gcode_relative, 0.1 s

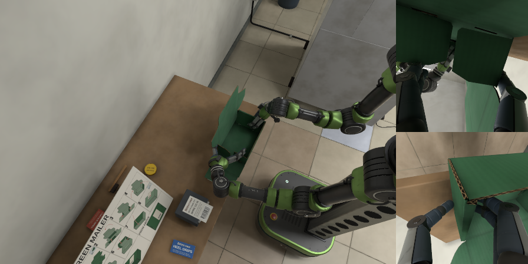R 504 -107 837, 40 26 -88, -9 97 25, 32, tips 0 -24 144, 12 27 146, -12 24 145. L 547 97 875, -7 -98 -20, 99 -4 -16, 126, tips 0 74 145, 12 -73 147, -12 -72 147. Base. Camera 411 656 2043, 23 -42 -88, -88 -47 -1

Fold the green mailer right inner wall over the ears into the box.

T1 G91 G1 X0.7 Y-1.6 Z-0.9 A0.0 B0.0 C0.0 S20.7
T1 M100 (thumb) 0.0 3.1 -0.7
T1 M100 (index) 0.0 -1.5 -0.1
T1 M100 (middle) 0.0 -2.3 -0.1
T2 G91 G1 X0.0 Y0.0 Z0.0 A0.0 B0.0 C0.0 S125.6
